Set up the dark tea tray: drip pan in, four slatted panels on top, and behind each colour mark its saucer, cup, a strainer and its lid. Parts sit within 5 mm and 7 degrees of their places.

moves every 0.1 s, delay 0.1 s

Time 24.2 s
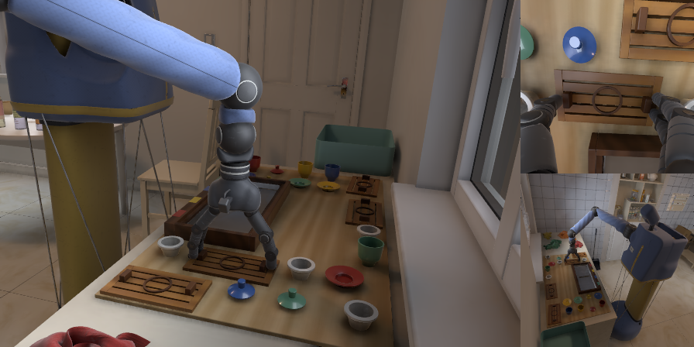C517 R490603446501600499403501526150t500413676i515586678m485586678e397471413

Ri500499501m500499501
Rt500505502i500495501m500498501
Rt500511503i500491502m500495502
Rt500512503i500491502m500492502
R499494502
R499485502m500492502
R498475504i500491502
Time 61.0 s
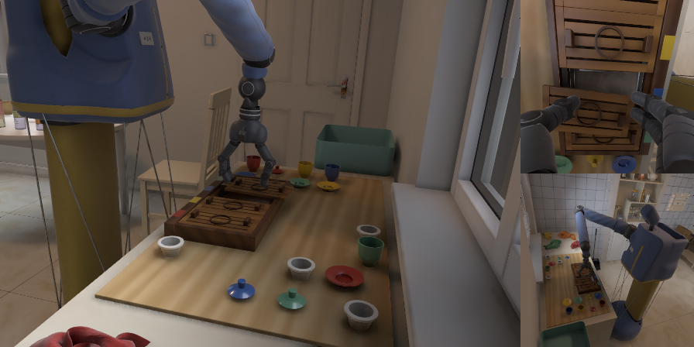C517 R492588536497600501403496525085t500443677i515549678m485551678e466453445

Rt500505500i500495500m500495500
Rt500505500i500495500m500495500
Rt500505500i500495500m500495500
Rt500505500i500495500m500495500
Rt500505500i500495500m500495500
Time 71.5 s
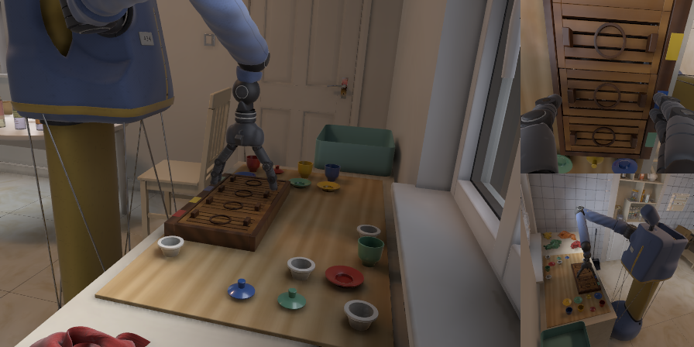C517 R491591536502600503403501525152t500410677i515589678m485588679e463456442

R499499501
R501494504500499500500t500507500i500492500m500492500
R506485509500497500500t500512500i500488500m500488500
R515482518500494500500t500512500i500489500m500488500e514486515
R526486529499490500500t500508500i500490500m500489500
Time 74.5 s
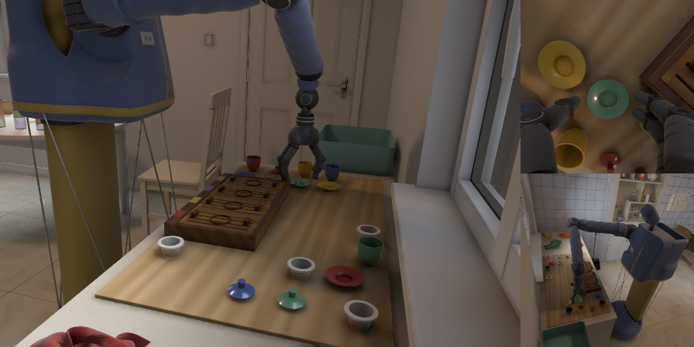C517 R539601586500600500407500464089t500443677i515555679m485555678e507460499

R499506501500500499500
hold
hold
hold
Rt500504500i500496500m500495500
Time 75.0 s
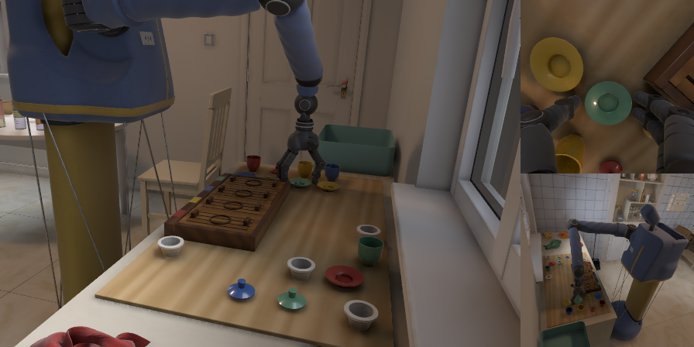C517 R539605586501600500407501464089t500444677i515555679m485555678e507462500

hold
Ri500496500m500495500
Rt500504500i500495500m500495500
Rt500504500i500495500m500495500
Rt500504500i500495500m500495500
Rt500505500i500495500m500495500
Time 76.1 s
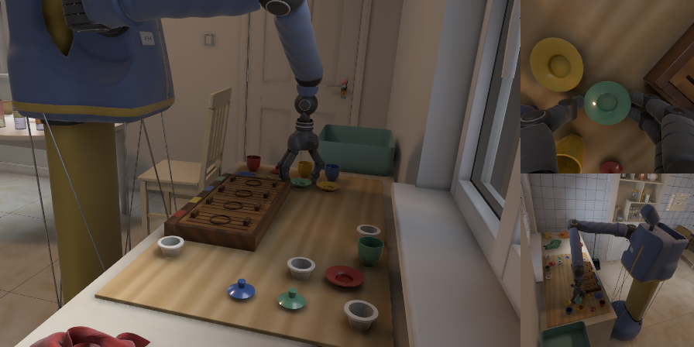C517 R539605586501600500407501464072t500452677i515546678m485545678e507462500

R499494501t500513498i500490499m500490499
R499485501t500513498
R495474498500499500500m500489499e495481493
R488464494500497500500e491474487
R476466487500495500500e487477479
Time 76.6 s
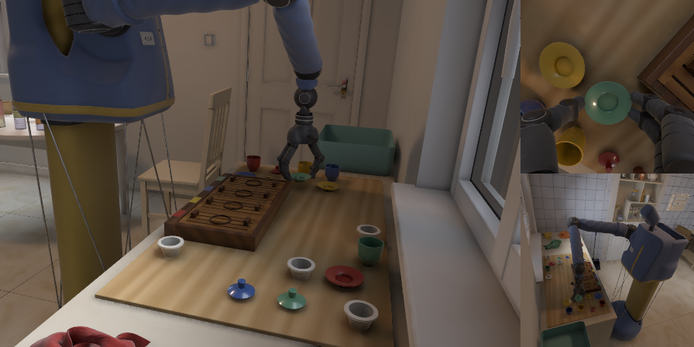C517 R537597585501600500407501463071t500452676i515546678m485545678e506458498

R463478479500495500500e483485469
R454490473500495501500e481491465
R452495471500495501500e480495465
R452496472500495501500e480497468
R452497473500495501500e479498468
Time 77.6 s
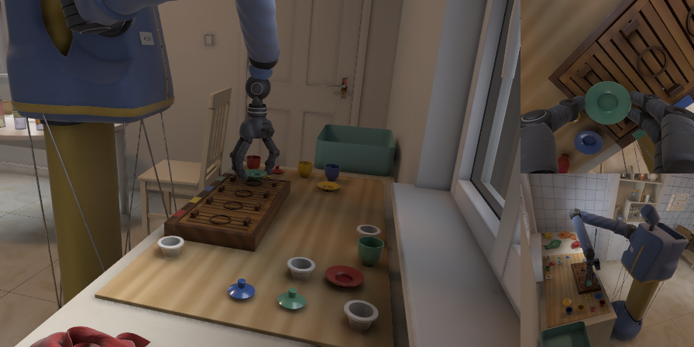C517 R499591562501600501414502449071t500452676i515546678m485545678e488450469

hold
hold
hold
R499505501499500500500
R499510501498500500500
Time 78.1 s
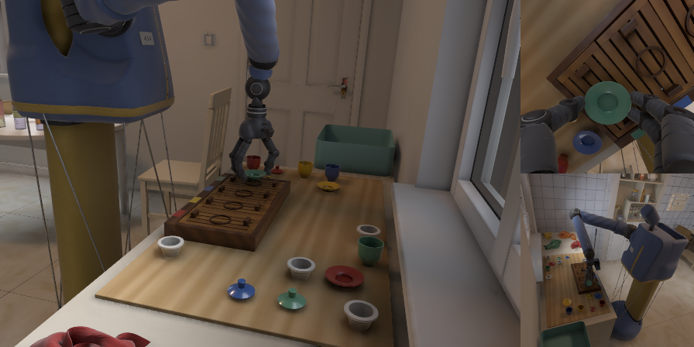C517 R499592562501600500414501449071t500452676i515546678m485545678e489451470

R499510501
R499507501
R499503501
hold
hold
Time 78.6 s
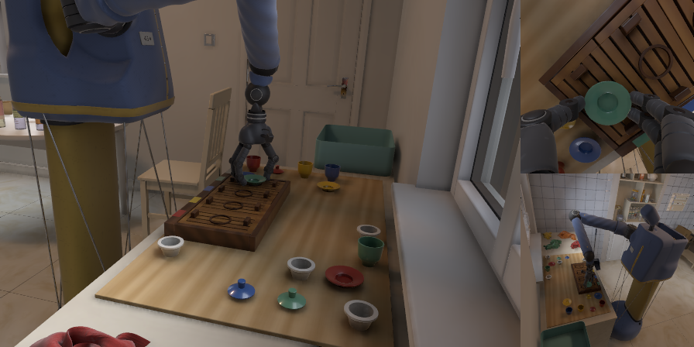C517 R498595562501600499414500449072t500452677i515546678m485546678e491453471

Rt500509499i500492499m500492499
Rt500503500i500497500m500497500
Rt500499500i500501500m500501500
Rt500498500i500502500m500502500
Rt500497500i500503500m500503500
Rt500496500i500504500m500504500
Rt500493500i500507500m500508500
R499499501t500495500
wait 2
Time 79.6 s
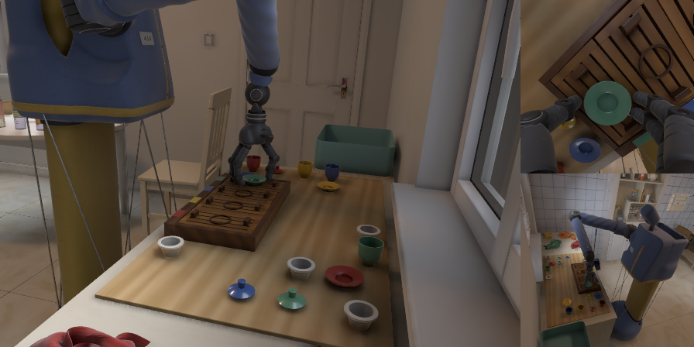C517 R498596562501600499414500449088t500444677i515554678m485554678e491454471

R499497501
R499487502
R498477505e496482499
R495475520500502500500e505482512
R491482537500503500500e517490529
R490493548500503500500e525500540
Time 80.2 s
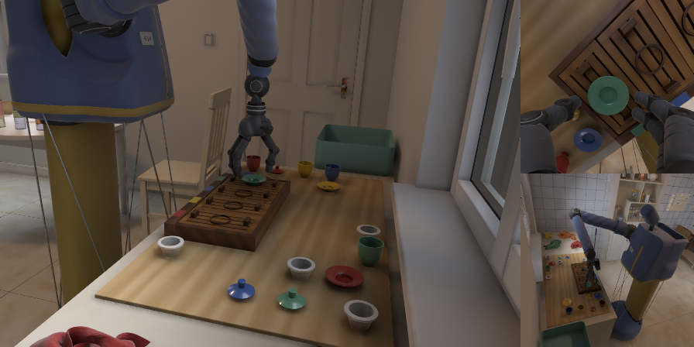C517 R497587567501600500413501451089t500444677i515555678m485555678e494447478

R489503552500503500500e528508545
R488508552500503500500e527514546
R488510549501503500500e523516544
R489512540501503500500e518517536
R492512530e513516528
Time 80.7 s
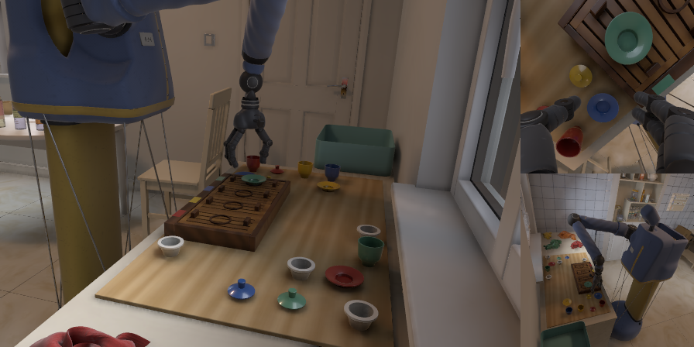C517 R492590591501600500411501455089t500444677i515555678m485555678e506451500

R495509517e507512514
hold
hold
hold
hold
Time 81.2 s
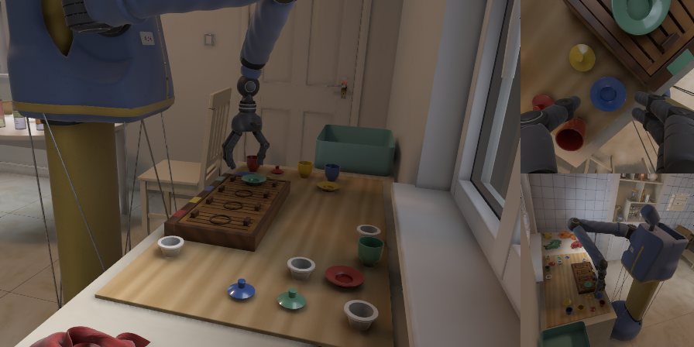C517 R490594599501600500410501456089t500444677i515555678m485555678e510455508

hold
R499507501
R499515501
R499519500
R499518501
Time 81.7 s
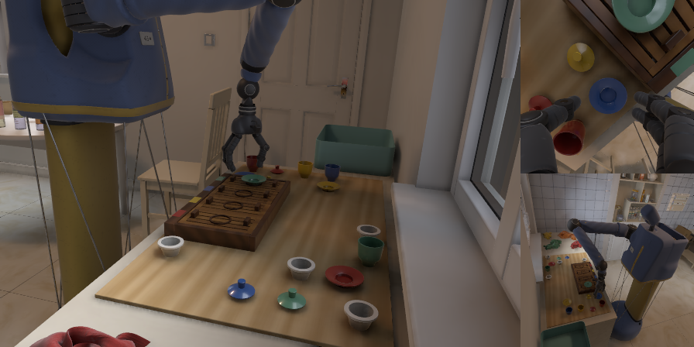C517 R490597599501600500410501456089t500444677i515555678m485555678e510458508

R499515501
R499512501
R499506501
hold
hold
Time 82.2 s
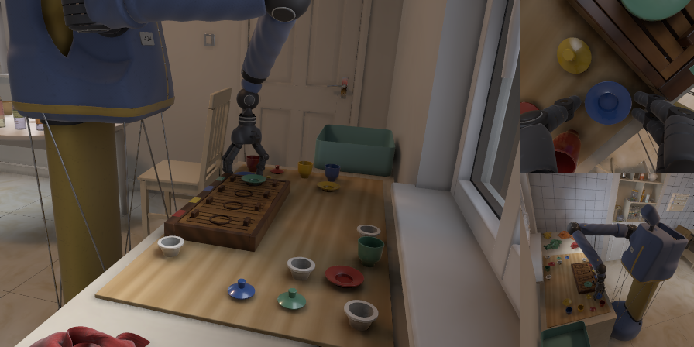C517 R490605599501600500410501456089t500444677i515555678m485555678e511465509

hold
Rt500505500i500495500m500495500
hold
Rt500505500i500495500m500495500
Rt500505500i500495500m500495500
Rt500505500i500495500m500495500
Rt500505500i500495500m500495500
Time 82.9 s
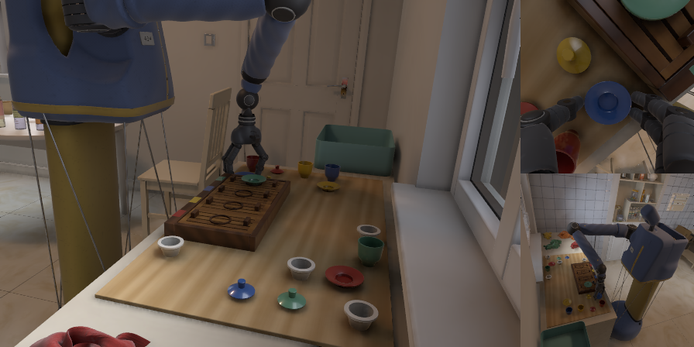C517 R490605599501600500410501456076t500450677i515548678m485548678e511465509

Rt500499500i500500499m500495500
Rt500502500i500499500m500499500
Rt500507499i500495499m500496499
Rt500513498i500491499m500493499
R500495500t500513498i500490499m500491499
R500486500t500513498i500489499m500490499
R499476497e495480491
R500468491500499500500e491471484
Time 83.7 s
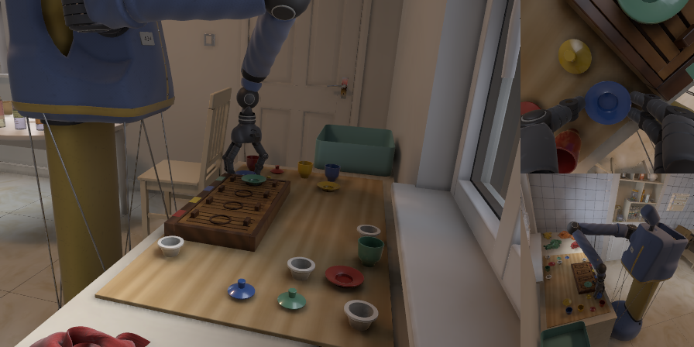C517 R490602599501600500410501456071t500453676i515547678m485546678e511463508

R500467479e486470473
R501472465499499501500
R501481454499498501500
R501489450500498500500
R501491450500498500500e467491445
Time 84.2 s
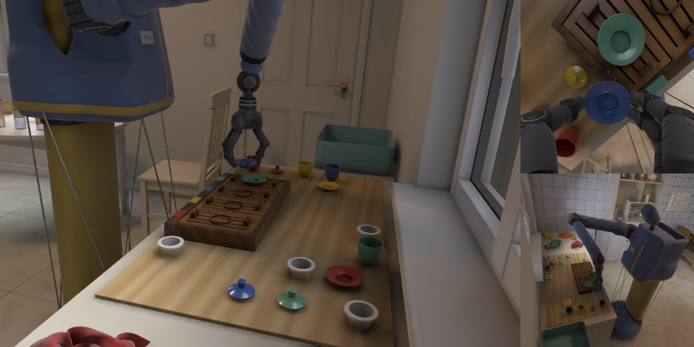C517 R491588581501600500411500454071t500453676i515546678m485545678e499449485

R501492450e464491446
R501492450499498500500e462493448
R500493450499498500500e460495450
R501497450e459498453
R501502451499499500500e459503455
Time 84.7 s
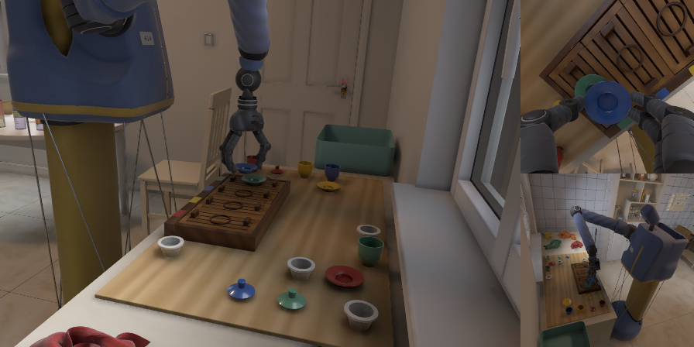C517 R491585556501600500413501451071t500453676i515546678m485545678e483445463

R501508459499498500500e464517460
R500515472e473531467
R500516485e485527480
R500507495
hold
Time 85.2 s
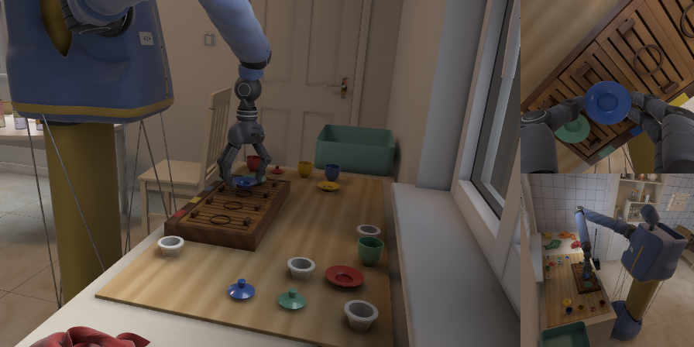C517 R492591536500600500414500449071t500453676i515546678m485545678e467455445

hold
hold
hold
hold
hold
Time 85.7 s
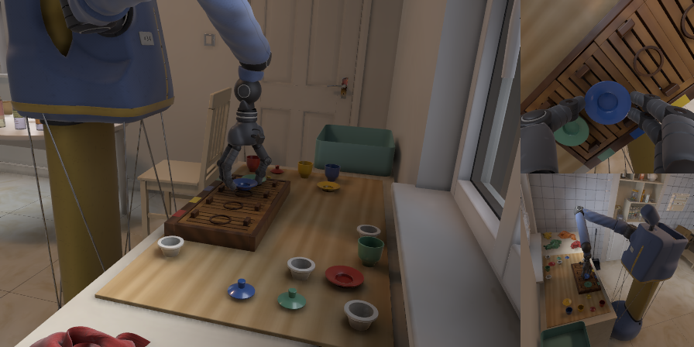C517 R492591536501600499414500450071t500453676i515546678m485545678e467454446

hold
hold
R499505501500499500500
R499510501
R499511501
R499507502
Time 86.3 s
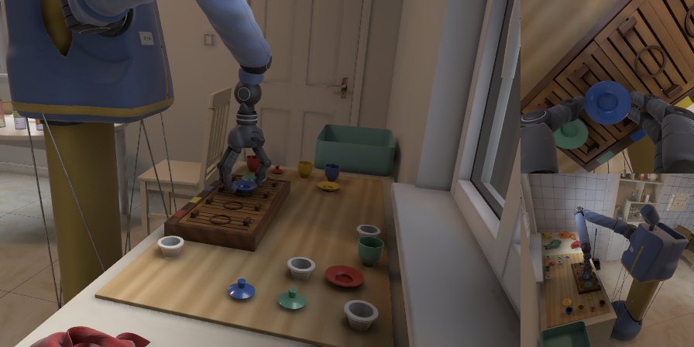C517 R492593536500600499414500449071t500453676i515546678m485545678e468456446

R499503502
hold
R499499501
hold
Rt500510499i500492499m500493499
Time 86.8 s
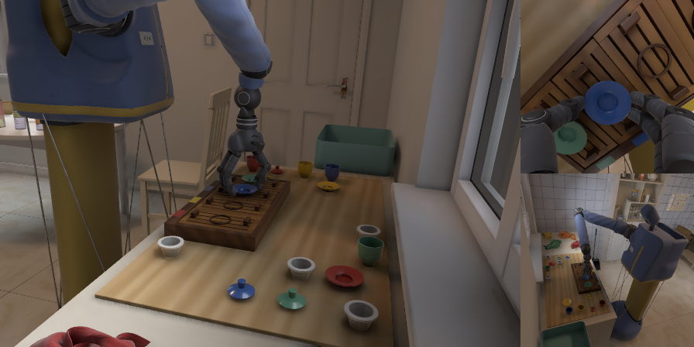C517 R492595537501600499414500449074t500451676i515548678m485547678e468458446

Rt500503500i500497500m500498500
Rt500499500i500501500m500501500
Rt500498500i500502500m500502500
Rt500497500i500503500m500503500
Rt500496500i500504500m500504500
Rt500493500i500507500m500507500
Ri500505500m500506500
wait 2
R499497501
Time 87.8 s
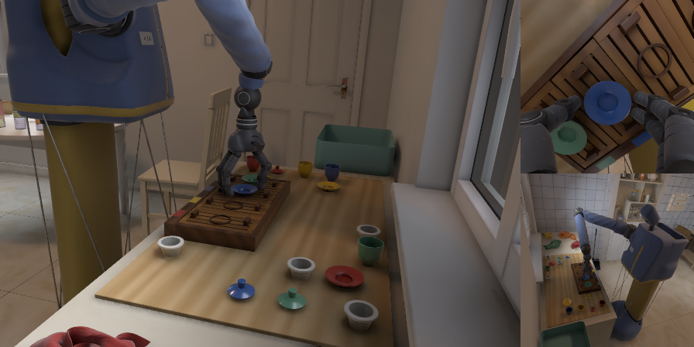C517 R492595537501600499414500449088t500444676i515554678m485554678e468458446

R500487502
R503478504
R516476511e505484507
R530481520500500500500e517486518
R540488526e524491524
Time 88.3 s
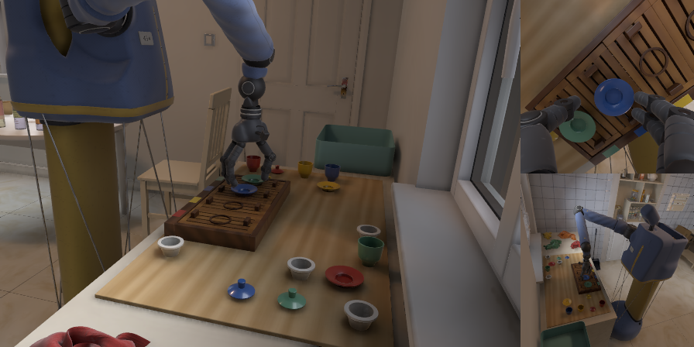C517 R498587541501600500414501449089t500444676i515555678m485554678e471452450

R543495528e527497527
R544499529e528501529
R543501529e526503527
R543502528e525506528
R543502528e524505529
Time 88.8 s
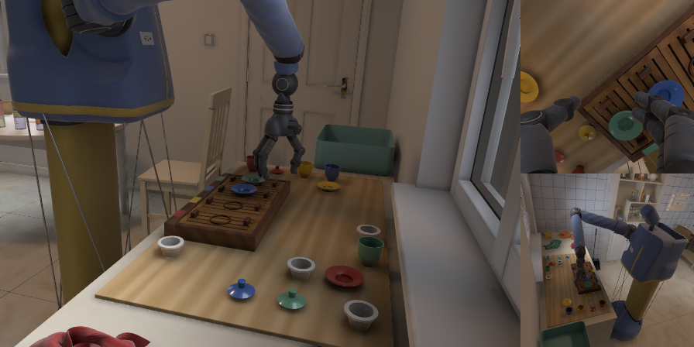C517 R520586554500600500414500449089t500443676i515555678m485554678e484451464

R543503529e524506531
R543503529e523507532
R543503529501500499500e521506532
R543503529
R542504528
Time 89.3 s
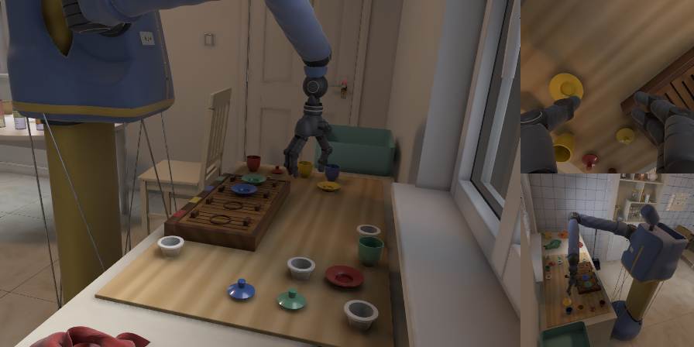C517 R544588569500600500414500449089t500443676i515555678m485554678e498453482

R540506526500500498500
R534508522
R525508517
R513505510
hold
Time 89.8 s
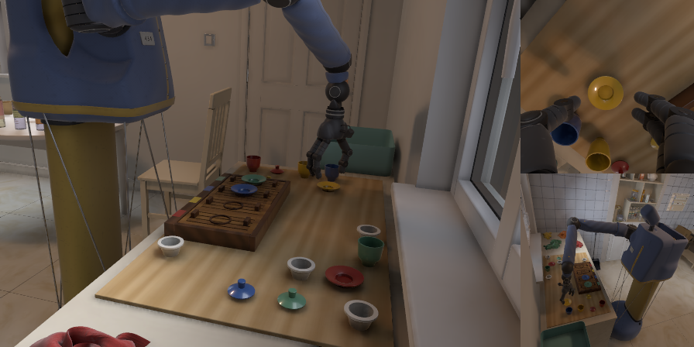C517 R562593581500600500414501449089t500443676i515555678m485554678e507458500

hold
hold
hold
hold
R500508500
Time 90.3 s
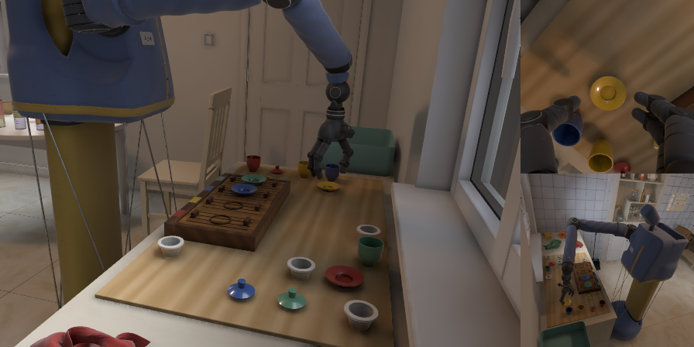C517 R562593581501600501414501449089t500443676i515555678m485554678e507458500

R500516499499500500500
R499520499
R499519501
R499516501e503510506
R499512501e502507504
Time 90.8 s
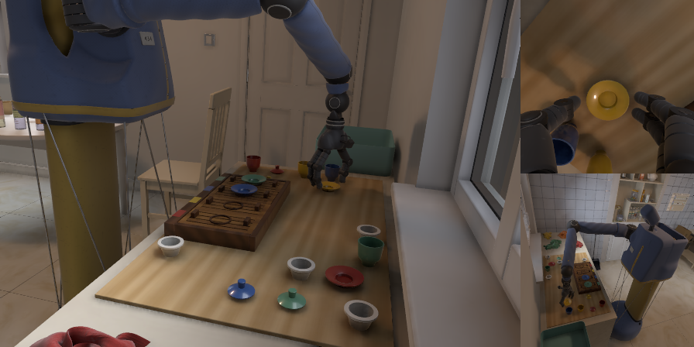C517 R563603580501600500414501449089t500443676i515555678m485554678e508464502

Re501505502
R499501501
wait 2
Rt500506500i500495500m500495500
hold
Ri500495500m500495500
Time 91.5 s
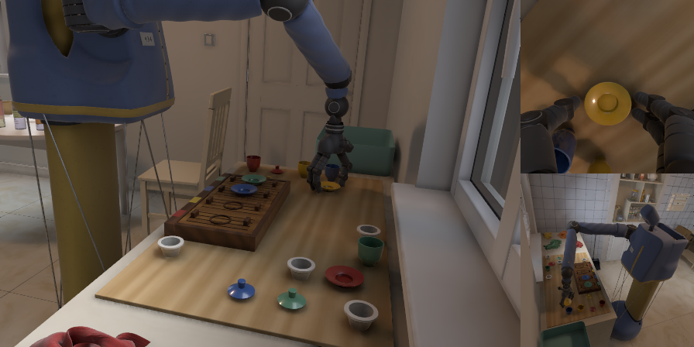C517 R563604580501600500414501449084t500446676i515552678m485552678e508465502

Rt500505500i500495500m500495500
Rt500505500i500495500m500495500
Rt500505500i500495500m500495500
Rt500499500i500495500m500501500
Rt500503500i500498500m500498500
Rt500508500i500496500m500494500
Rt500513498i500493499m500491499
R498494501t500513498i500491499m500491499
R497486500t500513498i500490499m500489499
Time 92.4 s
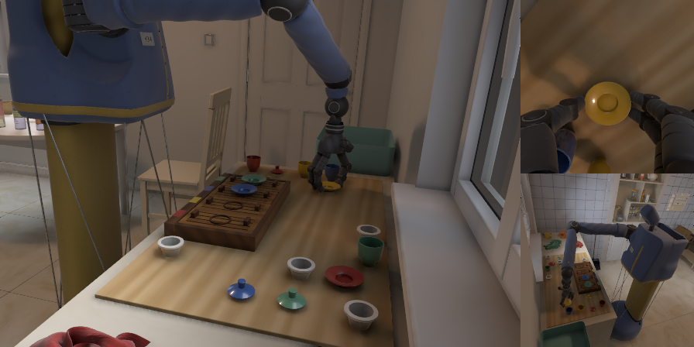C517 R563604580501600500414501449071t500453676i515546678m485547678e508465502

R492479494
R482475485
R473475476i500490499
R466479471
R462484468
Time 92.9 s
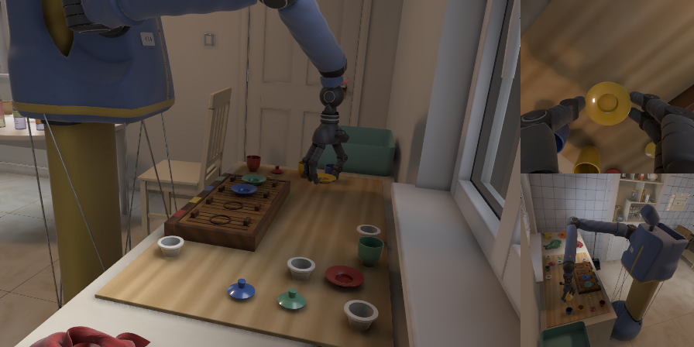C517 R556595574502600500414501449071t500453676i515546678m485547678e504458492

R460489466
R461491466e476491464
R460492466
R460492466
R460493466
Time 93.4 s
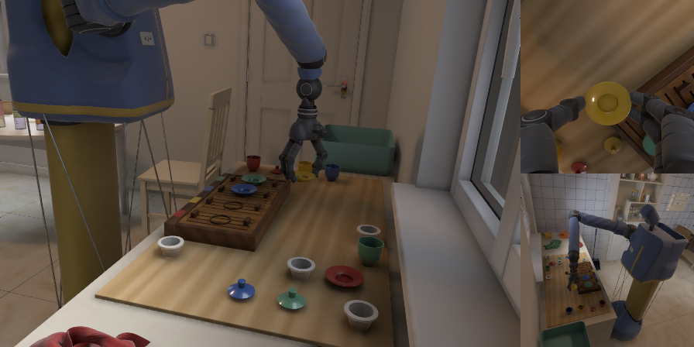C517 R535589555502600500414502449071t500453676i515546678m485547678e490452471

R460493466
R460493466e466496465
R460493466e464496466
R461493467e462498466
R460494466
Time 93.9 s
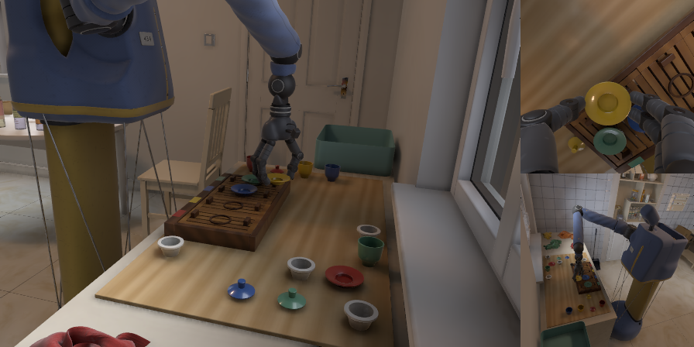C517 R512586534502600500414502449071t500453676i515546678m485547678e467450447

R460495466
R460499466
R461503467e455507471
R467508473e460516475
R477515481e469527479
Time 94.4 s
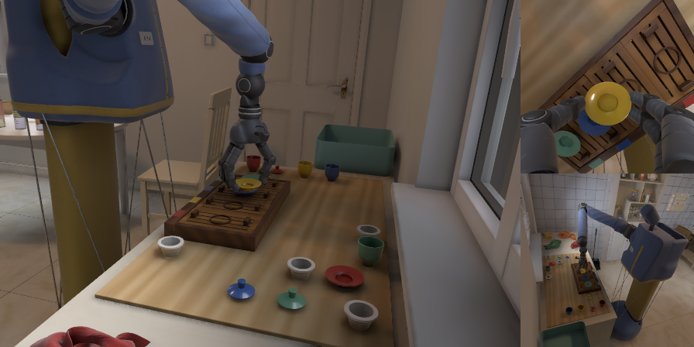C517 R491586516502600500414502449071t500453676i515546678m485547678e443454430

R486515489e481524487
R494507496499500501500e492511494
hold
R500498502
hold
